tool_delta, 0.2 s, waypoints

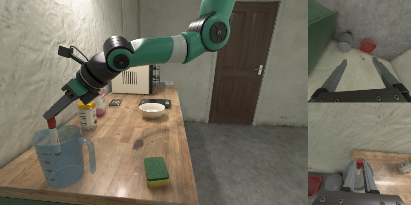R -268 162 395, -77 63 7, 10 1 99, 18. L 183 296 11, -42 88 -23, 47 0 -88, 80. Base. Camera 370, 0 31 95, 100 -1 0

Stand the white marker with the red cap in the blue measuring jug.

R469501546500491500482 L500500500 B500500500
